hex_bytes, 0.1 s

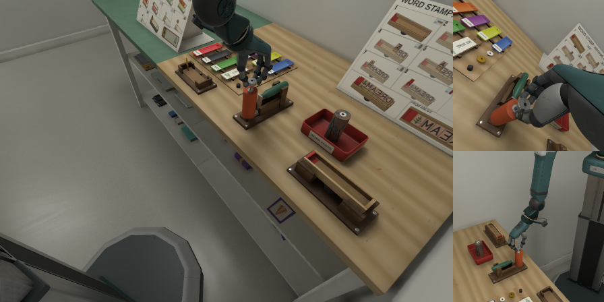R 63 358 530, -1 100 0, 84 0 55, 20, tips 15 29 124, 24 64 125, 6 63 125. Base. Camera 502, -1 78 63, 100 1 0

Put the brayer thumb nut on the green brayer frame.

80080081C800800800F22800800800800800800800800800800800800
